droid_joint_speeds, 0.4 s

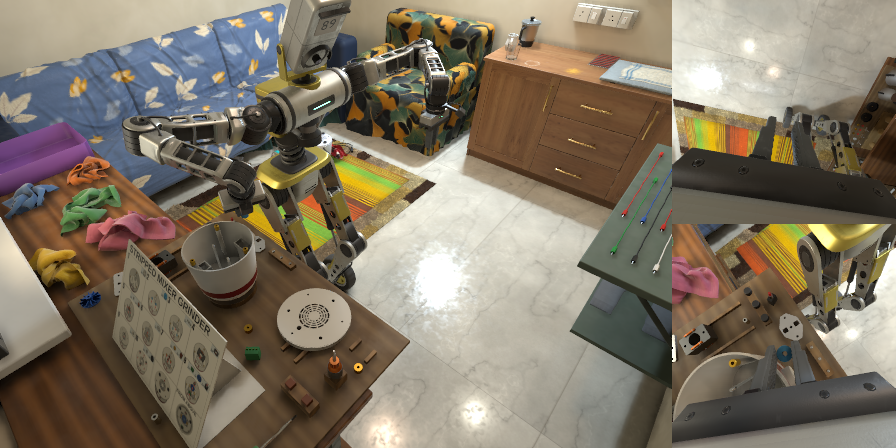R joints 54 111 -59 131 -62 101 45, 156 -377 224, -46 19 -87, 38 93 0, 21. L joints 113 76 -110 126 -84 88 -131, 342 303 209, 0 0 -100, 0 -100 0, 23. Torso joints 400. Base. Camera 951 -807 927, -53 53 -67, 73 68 -3

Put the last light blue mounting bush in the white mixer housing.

[-0.11, -0.12, 0.20, -0.11, -0.54, 0.40, -1.23, 1.00, 0.00, 0.00, 0.00, 0.00, 0.00, 0.00, 0.00, 0.79, 0.002, 0.000, 0.000, 0.000]
